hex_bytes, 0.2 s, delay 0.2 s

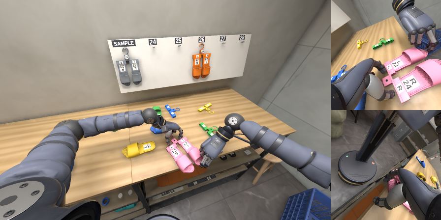R 207 529 257, -5 100 6, -77 0 -63, 58, tips 29 12 124, 24 81 125, 12 89 125, -10 40 66, -22 39 59. L 51 524 364, 14 97 -22, -86 0 -52, 60, tips 15 -9 124, 18 -85 125, 6 -85 126, -10 -40 66, -21 -39 60. Base. Head 19 40. Camera 543, 0 64 77, 100 0 0

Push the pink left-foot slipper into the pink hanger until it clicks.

7AB80E8008008008008DD7A57FB7F78008008007EE7D67F58008008008008008007FC8037FF8008008005F78008008008238088088008008008008008008008008007FF8007FD800800
